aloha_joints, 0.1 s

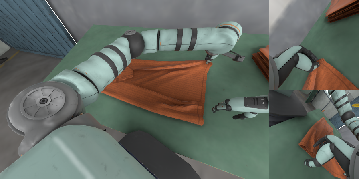R joints 78 67 -64 121 127 -68 -21, 405 -98 83, 0 0 -100, -22 97 0, 32, tips 13 8 104, 13 70 105, 5 37 62. L joints 87 30 -65 78 72 -94 99, 645 29 57, -2 0 -100, -100 -8 2, 1, tips 13 -35 103, 17 -48 104, 3 -48 104. Torso joints 171. Base. Head 38 50. Camera 165 47 469, 32 40 -86, 60 -79 -14
[1.517, 0.531, -1.138, 1.359, 1.263, -1.647, 1.727, 0.01, 0.013, -0.035, 0.103, 0.017, -0.048, 0.104, 0.003, -0.048, 0.104, 1.364, 1.168, -1.119, 2.103, 2.217, -1.178, -0.369, 0.40, 0.013, 0.008, 0.104, 0.013, 0.070, 0.105, 0.005, 0.037, 0.062, 0.171, 0.000, 0.000, 0.000, 0.664, 0.873]

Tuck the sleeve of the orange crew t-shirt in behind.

[1.511, 0.538, -1.142, 1.401, 1.254, -1.660, 1.755, 0.00, 0.014, -0.042, 0.100, 0.017, -0.043, 0.102, 0.004, -0.047, 0.103, 1.364, 1.168, -1.119, 2.103, 2.217, -1.178, -0.369, 0.41, 0.013, 0.008, 0.104, 0.013, 0.071, 0.105, 0.005, 0.037, 0.062, 0.171, 0.000, 0.000, 0.000, 0.664, 0.873]
